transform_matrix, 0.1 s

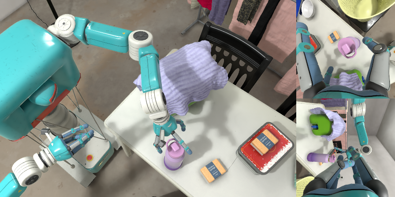R 405 -5 1106, 22 97 -14, 71 -6 70, 0, tips 0 21 111, 18 0 131, 0 25 131, -18 0 131. L 645 172 1027, 43 -7 -90, -17 -99 -1, 105, tips 0 59 123, 96 0 109, 0 -59 123, -96 0 109. Camera 759 -72 1923, -29 33 -90, 79 61 -3
right matrix: -0.667 0.711 0.223 0.405 0.254 -0.065 0.965 -0.005 0.701 0.700 -0.138 1.106; gripper: 0.000; thumb: 0.000 0.021 0.111; index: 0.018 0.000 0.131; middle: 0.000 0.025 0.131; ring: -0.018 0.000 0.131
left matrix: 0.887 -0.166 0.431 0.645 -0.153 -0.986 -0.066 0.172 0.435 -0.007 -0.900 1.027; gripper: 0.105; thumb: 0.000 0.059 0.123; index: 0.096 0.000 0.109; middle: 0.000 -0.059 0.123; ring: -0.096 0.000 0.109

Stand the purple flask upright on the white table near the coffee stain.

right matrix: -0.667 0.711 0.223 0.405 0.254 -0.064 0.965 -0.005 0.700 0.700 -0.138 1.106; thumb: 0.000 0.022 0.109; middle: 0.000 0.023 0.130
left matrix: 0.882 -0.175 0.437 0.644 -0.160 -0.985 -0.071 0.172 0.442 -0.007 -0.897 1.027; index: 0.097 0.000 0.109; ring: -0.097 0.000 0.108
